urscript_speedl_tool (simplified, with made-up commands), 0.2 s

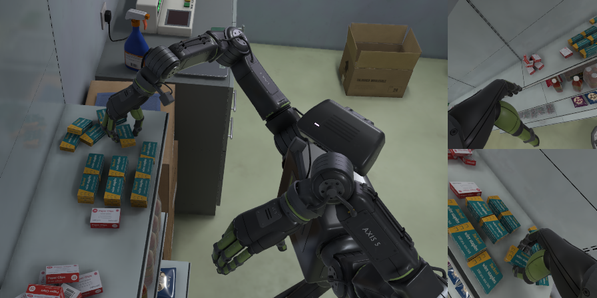R -176 1013 1019, 0 100 -1, -94 0 -34, 33, tips 15 22 124, 24 69 126, 7 70 125, -9 41 58, -21 40 53. L 111 832 561, 0 100 0, 98 0 22, 96, tips 15 12 123, 21 -106 124, 4 -106 125, -13 -107 122, -28 -104 102. Base. Camera 2302, 5 72 70, 100 -8 0

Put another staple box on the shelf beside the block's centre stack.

right: speedl(in_tool([0.038, 0.014, -0.008, 0.00, 0.00, 0.64]), a=5)
right: rq_move(207)
right: set_thumb([0.000, 0.000, 0.000])
right: set_index([0.000, 0.000, 0.000])
right: set_middle([0.000, 0.000, 0.000])
right: set_ring([0.000, 0.003, -0.005])
right: set_little([-0.002, 0.005, -0.005])
left: speedl(in_tool([0.000, 0.000, 0.000, 0.00, 0.00, 0.00]), a=5)
left: rq_move(0)
left: set_thumb([0.000, 0.000, 0.000])
left: set_index([0.000, 0.000, 0.000])
left: set_middle([0.000, 0.000, 0.000])
left: set_ring([0.000, 0.000, 0.000])
left: set_little([0.000, 0.000, 0.000])
set_base([0.000, 0.000, 0.00])
